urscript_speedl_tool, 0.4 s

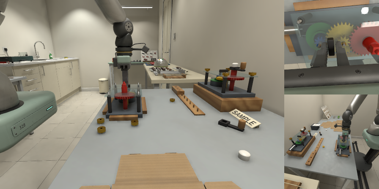R -72 133 617, 0 100 0, 3 0 -100, 16. Base. Camera 1029, 0 28 96, 100 1 0

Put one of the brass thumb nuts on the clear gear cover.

speedl(in_tool([0.088, -0.018, -0.086, 0.00, 0.00, -0.41]), a=5)
rq_move(176)
set_base([0.000, 0.000, 0.000])
